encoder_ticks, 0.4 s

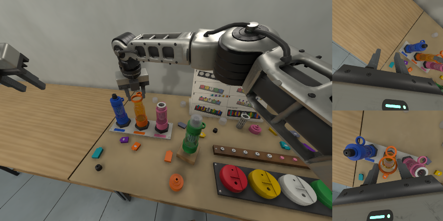R joints 105 -7 -103 55 -80 77 47, 549 84 1001, 25 6 -97, 25 -97 1, 51. L joints 114 74 -87 111 -96 91 46, 459 365 1112, 49 9 -87, 18 -98 0, 39. Torso joints 385. Base. Head -5 40. Camera 125 -8 1268, 76 -7 -64, -9 -100 0
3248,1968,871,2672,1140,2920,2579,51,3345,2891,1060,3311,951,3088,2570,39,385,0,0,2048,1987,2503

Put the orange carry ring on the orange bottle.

3240,1971,866,2678,1133,2909,2584,41,3345,2891,1060,3311,952,3088,2570,39,385,0,0,2048,1987,2503
